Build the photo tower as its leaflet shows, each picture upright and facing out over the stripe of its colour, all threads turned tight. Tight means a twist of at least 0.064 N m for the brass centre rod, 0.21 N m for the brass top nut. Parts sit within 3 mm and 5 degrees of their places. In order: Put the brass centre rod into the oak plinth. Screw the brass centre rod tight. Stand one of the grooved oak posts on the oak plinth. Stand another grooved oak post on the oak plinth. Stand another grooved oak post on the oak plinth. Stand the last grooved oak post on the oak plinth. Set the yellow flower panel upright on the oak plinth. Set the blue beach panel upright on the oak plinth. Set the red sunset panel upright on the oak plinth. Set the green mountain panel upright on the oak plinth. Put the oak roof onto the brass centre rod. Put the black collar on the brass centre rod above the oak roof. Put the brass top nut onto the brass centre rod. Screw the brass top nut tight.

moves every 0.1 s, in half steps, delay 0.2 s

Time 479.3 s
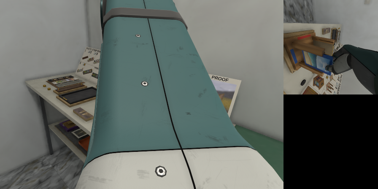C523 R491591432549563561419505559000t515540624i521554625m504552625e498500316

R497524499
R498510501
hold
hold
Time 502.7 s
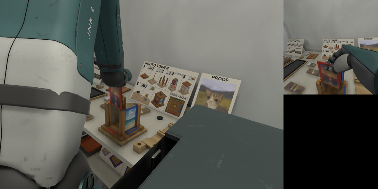C523 R475564429456567560568481571000t515539625i521554625m505552625e476466323

R495504504
R495502506
R494500506
R494498500500498500500
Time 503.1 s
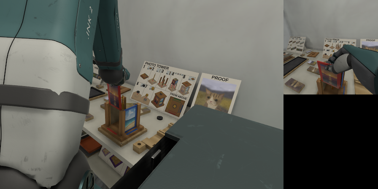C523 R473565430456569558566481572000t515539625i521554625m505552625e476467323

R494500495
R494500494
R497502497
R501506502
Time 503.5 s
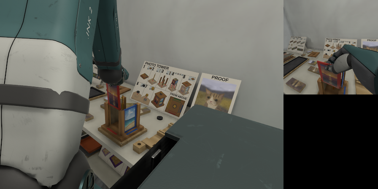C523 R472565430456569557566481573000t515539625i521554625m505552625e476467323

R501506504
hold
R500500500
hold
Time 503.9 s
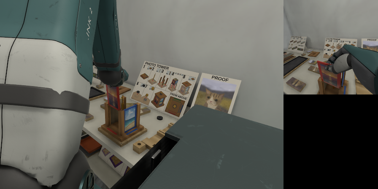C523 R472565430456569557566481573000t515539625i521554625m505552625e476467324

hold
hold
R506516505497502503500
R509532508494506508500
R509542510492506509500
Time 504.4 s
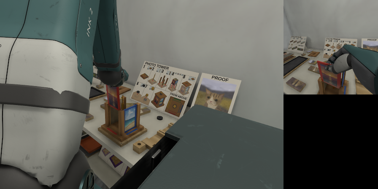C523 R472568431455569557567483572000t515539625i521554625m505552625e476468325

R509546508492506509500
R508554504
R504562501
R502568499
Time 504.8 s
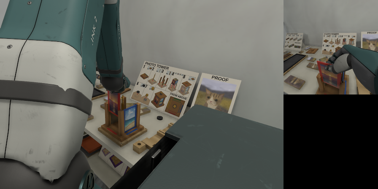C523 R473577432454569556570490571000t515539625i521553625m505552625e477473332

R502568499
R502562499
R502550499
R500536500
